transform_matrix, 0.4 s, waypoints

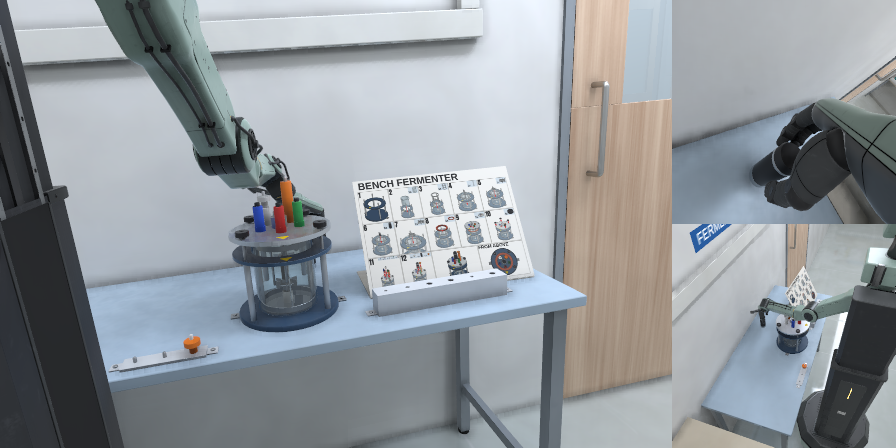R 317 701 82, 0 0 -100, 86 51 0, 53, tips 19 20 148, 31 92 150, 9 93 150, -13 48 80. Base. Camera 195 -532 439, 17 96 -24, 98 -19 -8
matrix: -0.509 0.861 -0.003 0.317 0.861 0.508 -0.003 0.701 -0.001 -0.004 -1.000 0.082; gripper: 0.053; thumb: 0.019 0.020 0.148; index: 0.031 0.092 0.150; middle: 0.009 0.093 0.150; ring: -0.013 0.048 0.080
base: 0.000 0.000 0.000

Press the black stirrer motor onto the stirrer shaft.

matrix: -0.508 0.861 -0.003 0.316 0.861 0.508 -0.003 0.701 -0.001 -0.004 -1.000 0.082; gripper: 0.041; thumb: 0.019 0.026 0.148; index: 0.031 0.085 0.150; middle: 0.008 0.087 0.150
